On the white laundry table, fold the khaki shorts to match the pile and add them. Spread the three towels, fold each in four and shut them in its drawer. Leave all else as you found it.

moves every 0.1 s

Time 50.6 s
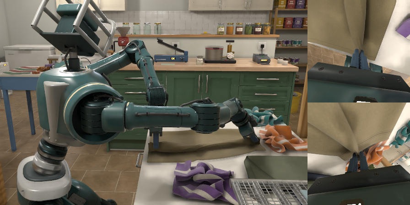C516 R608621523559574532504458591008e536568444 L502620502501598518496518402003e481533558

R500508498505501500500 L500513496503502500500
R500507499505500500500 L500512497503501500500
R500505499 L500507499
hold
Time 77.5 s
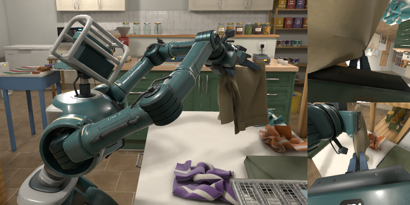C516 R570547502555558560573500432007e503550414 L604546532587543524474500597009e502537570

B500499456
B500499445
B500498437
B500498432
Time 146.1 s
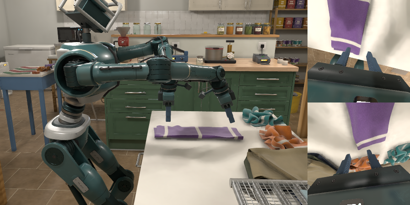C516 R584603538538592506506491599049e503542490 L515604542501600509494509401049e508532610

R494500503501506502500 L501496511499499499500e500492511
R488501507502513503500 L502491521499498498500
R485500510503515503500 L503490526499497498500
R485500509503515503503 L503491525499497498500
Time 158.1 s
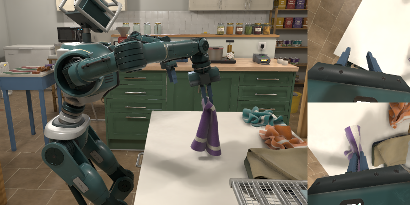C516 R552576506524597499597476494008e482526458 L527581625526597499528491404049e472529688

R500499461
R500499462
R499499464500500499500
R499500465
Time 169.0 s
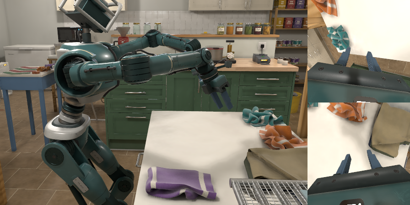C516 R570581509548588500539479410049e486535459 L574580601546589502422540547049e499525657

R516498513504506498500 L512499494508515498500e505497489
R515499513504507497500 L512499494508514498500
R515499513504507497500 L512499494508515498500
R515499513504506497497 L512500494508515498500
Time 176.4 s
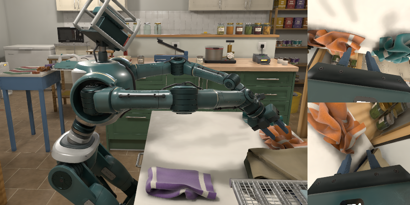C516 R623607503573568503562436455046e522559460 L624611562560578485525500597043e531558615

R503507500491490498500 L502508499500502500500
R504508500491490498500 L502508499500502500500
R504508500490490498500 L503508500500502499500
R504509501490490498500 L503509499500502499500
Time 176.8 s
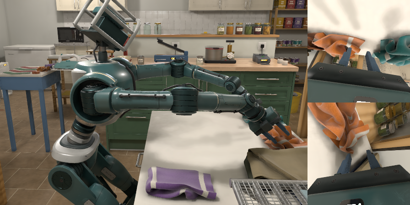C516 R625611503575566504565428478046e523561460 L625615562560578483528500596043e531561614

R504509500491490498500 L502508499500503500500
R504509500491490498500 L502508499500503500500
R504508500490490498500 L502509499
R504508500491491498500 L502508499500502499500
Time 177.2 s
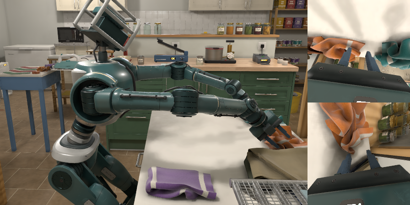C516 R627615503576565506565424499046e523563462 L626619562559578481531500595043e531564613

R503506500495495499500 L502504499
R501502500
hold
hold
hold
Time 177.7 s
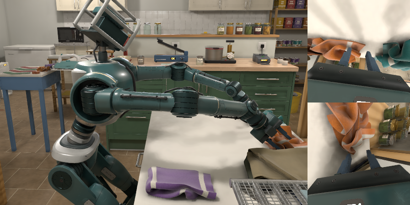C516 R628616503576564506564424505046e523564462 L627620562560578480533500595043e531565613

hold
R499500501
hold
R500500500
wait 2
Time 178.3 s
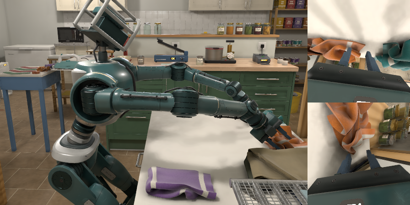C516 R628616503576564506564424505046e523563462 L627620562560578480533500595043e531565613

R504506501 L504506499
R508512501 L508512497
R510512501 L508513497
R509508500 L506509497
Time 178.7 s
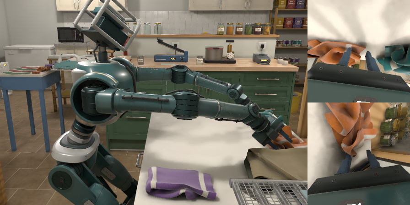C516 R631620504576565506564424505046e524567466 L629625561559578480533500594043e532568609

R508504500 L505506498
R508504501 L504505498
R509502501 L503504500
R509501501 L502503500
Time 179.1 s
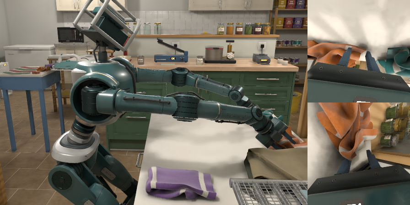C516 R634622504576565506564424505046e525570471 L631626560560578480533500595043e532570606

hold
hold
hold
hold
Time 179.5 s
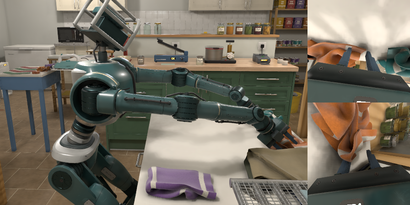C516 R635622504576564506564424505046e526571473 L631626560560577479533500594043e532571605

R500501500500500500493 L500503500500500501493
R499502500500500500487 L500503500500500501487
R498503499
R498503500500500500490 L500503501501500500493
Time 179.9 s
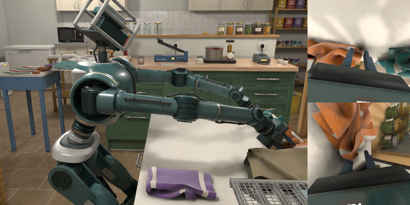C516 R635623504576564506564424505029e525571472 L631626560559578479533501594026e532571605

R499503500
R499503500500500500493 L499503501501500500494
R498503500 L499503500
R498503500500500500494 L500503501501499501493
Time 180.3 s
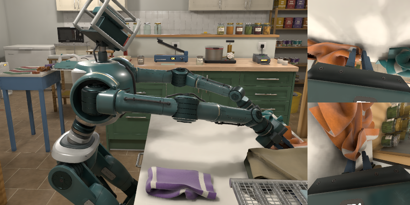C516 R634624504576564506564423505015e525571471 L631626559560577479533500594015e532571605

R498502500
R498503500500500500495 L500503501500500500494
R498503500
R498503500500500500495 Le500496499
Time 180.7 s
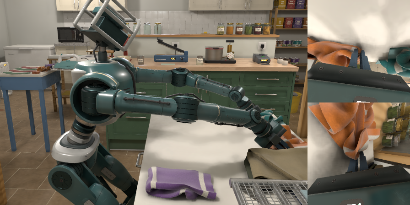C516 R633625504576564507564423505007e525571470 L631626559560577479533501594008e532571605

R498503499 L499503501
R499503500
hold
hold
hold
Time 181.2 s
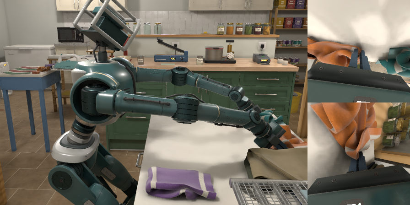C516 R632625504577564506564423505003e525571470 L631626559560577479533500594008e533569605

R493495499 L493498504
R487489498 L488492507
R486485497 L486487508
R486486497 L486486507
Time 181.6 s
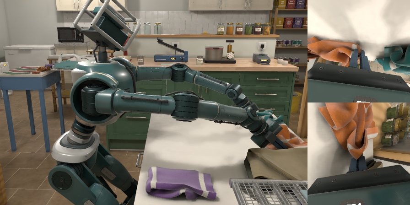C516 R628621503577564506564423505003e524567463 L627623561560577479533500594008e532565612

R486486497500500501500e496483486 L487486506500501501500
R487486498500501501500 L488486506501502501500
R487486498500501501500 L488486506500502501500
R487487497500501501500 L488486506500502501500
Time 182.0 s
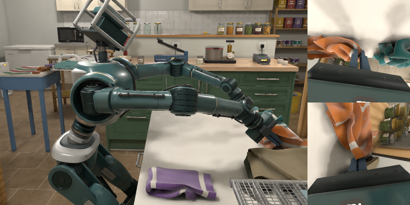C516 R622615502576565506565424505003e521560457 L621616564559578478535500594008e529560620

R487486498500501501500 L488486505500502501500
R487485498500501501500 L489485504500502500500
R487486498500501501500 L489486504500503501500
R488486498500502501500 L489486505
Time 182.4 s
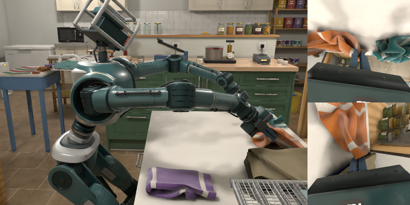C516 R617609501576565505565424504003e519555452 L617611566558578477538500593008e527556626

R488486498 L490486505500502500500
R488486498500501501500 L490486504500503500500
R488486498500501501500 L490486504
R489487499500501501500 L491486503500502501500
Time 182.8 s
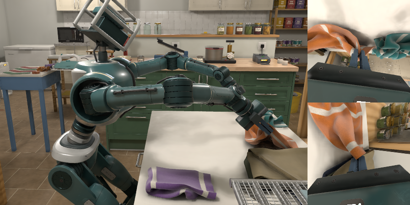C516 R611603501575566503566425503003e516551448 L612605568556579474541500591008e524553631

R493492499 L495491502
hold
L500501500
hold
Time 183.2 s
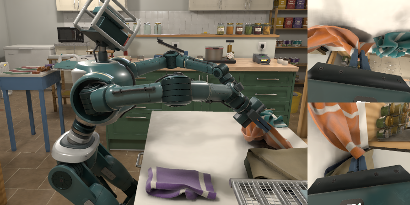C516 R609600500574567503567425502003e515550447 L610601569556579474542500591008e523552633

hold
hold
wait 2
R499500501 L499502501501500500500
R493500503500500501500 L494513503502500503500
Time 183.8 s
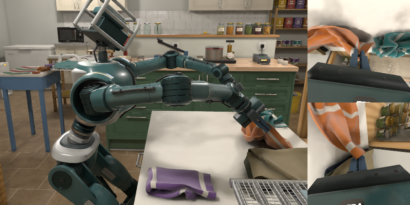C516 R609600500574567503567425502003e515550447 L610602569556579474542500591008e523552633

R488499506 L488524506502500505500e499503503
R486499507500500501500 L485528507503500506500
R486500506500500502500e498492500 L487526506503500507500
R488500505e498492500 L488525505503501507500
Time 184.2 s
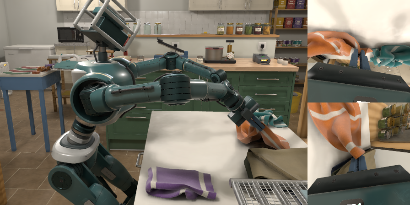C516 R603600503573568503568427502003e514548447 L604613571548585478542500591008e523554634

R490500505e499496500 L489522505503501507500
R492500503500500502500e499499499 L490518505503500507500
R494500502 L492515504503500506500
R495501501 L494513502502500504500
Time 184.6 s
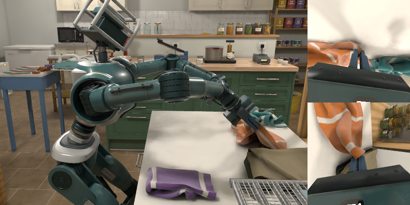C516 R599600505572569503569428502003e514547446 L600622573539590481543500590008e524556633

R497500500 L495511502
R498500500 L496510502
R498500500 L496509502
L497507501
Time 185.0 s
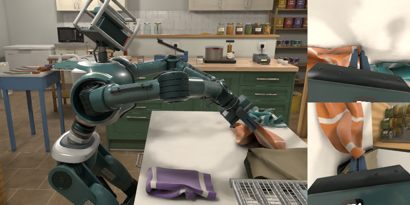C516 R598600505572569503569428502003e513546446 L599625574538591482543500590008e524558634

R499500500 L498506501
hold
hold
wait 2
L499504501501500501505
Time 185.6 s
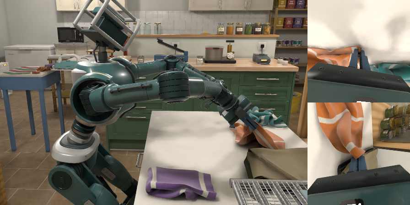C516 R598600505572569503569428502003e513546446 L598626574539590481543500590008e524558634

hold
L499504501501500501508
L499503500
L499503500500500501508
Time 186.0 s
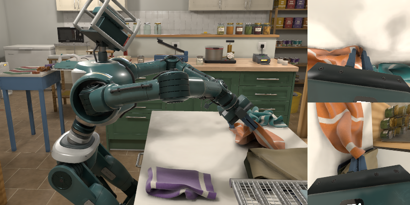C516 R598600505572569503569428502003e513546446 L598626575539590482543500591018e524558634

hold
L500503500
hold
hold
R497501500 L495503501499499498500
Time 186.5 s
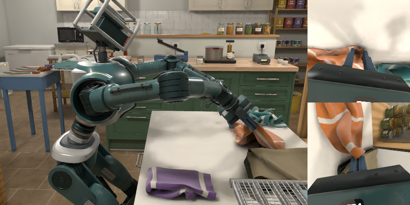C516 R598600505572569503569428502003e513546446 L598626575538591482543500590026e524558634

R494500500 L490503503498498495500
R494499500 L487503504498498494500
R494500501 L486503504498499495500
R494501501 L486503504498499495500e491496513
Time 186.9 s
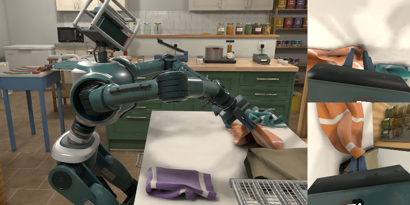C516 R595600505572569503569428502003e513546444 L593626576547586480540500591026e520558641

R494500500 L487503504498499495500
R493500500 L487503504498499495500
R494500501 L486503504497498495500
R494500501 L486503504497498495500
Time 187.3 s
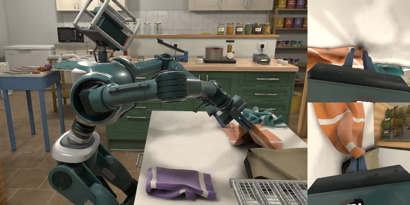C516 R592600505572569503569428502003e512546443 L588626577555581478538500592026e515557647

R494500500 L487503504498499495500
R494500500 L487503504498499495500
R494500501 L487502503498498496500
R496500501 L492503502499499498500
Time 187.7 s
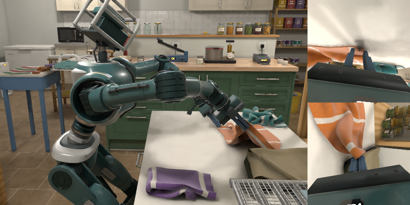C516 R589600505572569503569428502003e511545442 L583626579562575476536500593026e511560652

L497503500
hold
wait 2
L499503500500500501495
hold
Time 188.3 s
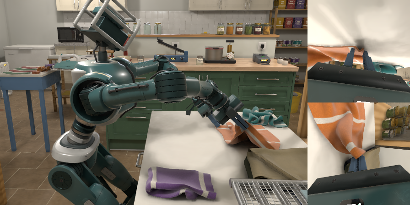C516 R589600505572569503569428502003e511545442 L582626579563574476536500593025e510560653

hold
L500503501
L500503501500500500494
hold
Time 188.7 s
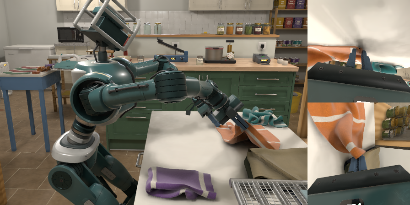C516 R589600505572569503569428502003e511545442 L582626579563574476536500593017e510561653

L500502501
hold
hold
L500503501500500501495
hold
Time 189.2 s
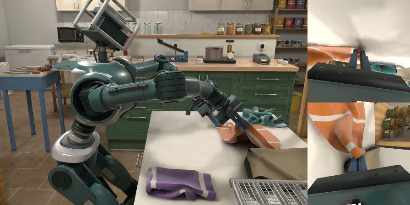C516 R589600505572569503569428502003e511545442 L582626579563574475536500593011e510561653

L500502501
hold
hold
L500502500501500500497
hold
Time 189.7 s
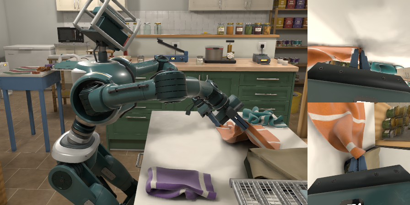C516 R589600505572569503569428502003e511545442 L582626579563574476536500593006e510561653

hold
L500502501500500501495
hold
hold
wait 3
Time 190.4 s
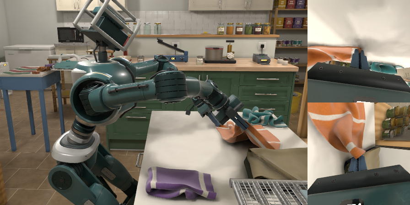C516 R589600505572569503569428502003e511545442 L582626579562574475536500593004e510560653

R500497499 L501493500
R500494499 L502485500500501500500
R500492498 L502479500
R500491498 L502478500500502500500
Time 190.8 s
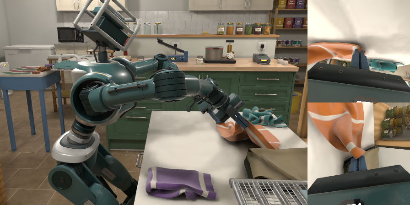C516 R589598505572569503569428502003e510544442 L582620579562574475537500593004e509558653

R500490498 L502477500
R500489498 L503476500500502500500
R500487497500501499500 L503474499500502499500e496487501
R500486497 L504473499499501498500e495487502
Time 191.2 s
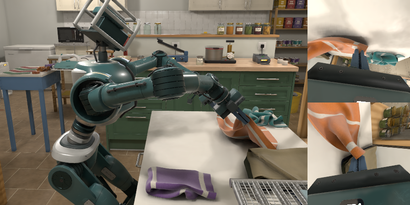C516 R589593504572569502569428502003e509543441 L583609579562574473540500592004e507553654

R500485497500502499500 L504473498499501497500
R500483496500502498500 L505472499499502497500
R500482495 L505471499499502497500
R500481495500501498500 L505470499499501497500
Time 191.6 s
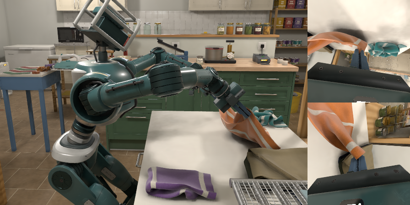C516 R589586502574567501567426501003e507540440 L585597578564571470542500591004e506549655

R500479495500502498500 L505469499499501498500
R500479494500502499500e494489499 L506468498499502498500
R500477494500502498500 L506468498499502497500
R500476494 L506467498498501497500
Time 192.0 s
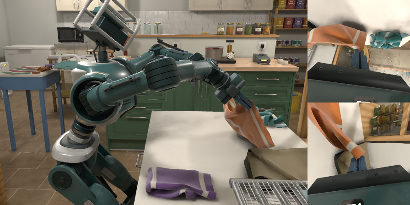C516 R589576499576565499565424499003e504536439 L587583578566568468544500590004e505545654

R500474494500501498500 L506465498498501497500e498489497
R500474493500502498500 L507465498499502497500e499487495
R499472492500502498500 L507464497499502497500
R499471492 L507463497499502497500
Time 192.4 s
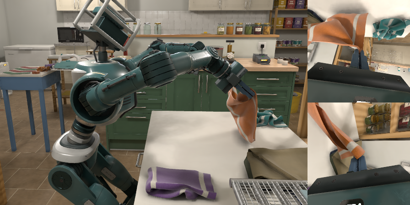C516 R589564496578563497563422498003e501532438 L590567577568564465546500589004e504540653

R500470492500502499500 L507462498499501497500
R500470493500502498500 L507463498499501498500
R500482496 L505477498499501499500
R500494498 L502493499
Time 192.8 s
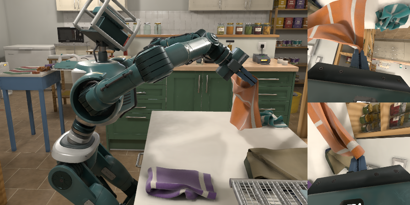C516 R588553493579562496562421497003e499529438 L593553576569562463547500588004e505537650

L501500500500500499500
hold
R500500500
hold
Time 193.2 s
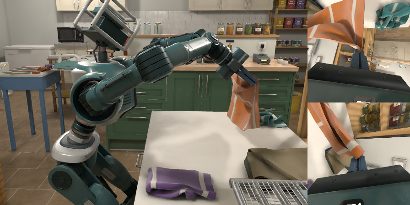C516 R588553493579562496562421497003e499529438 L593553576570561463547500588004e505537650

hold
hold
hold
B497500500
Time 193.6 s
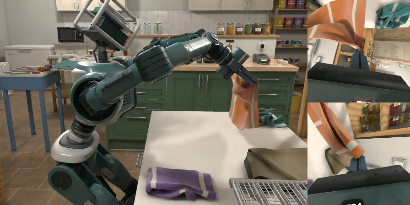C516 R588553493579562496562421497003e499529438 L593553576570562463547500588004e505537650

B486500500
B470500500
B458500500
B455500500
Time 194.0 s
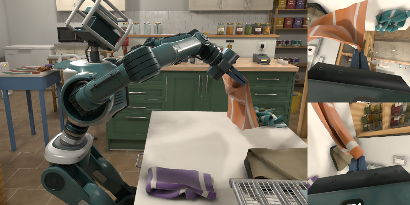C516 R580553494578562496562422497003e488529438 L585553576570562463547500588004e494537650

B461500500
B474500500
hold
L502502500
